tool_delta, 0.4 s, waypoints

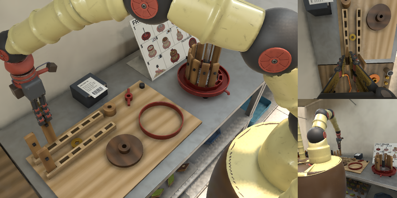R -342 679 563, 0 100 0, 72 0 -69, 11. Base. Camera 884, 1 72 69, 100 -1 0

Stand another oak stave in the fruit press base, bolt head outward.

R617540437499500500497 B500500500
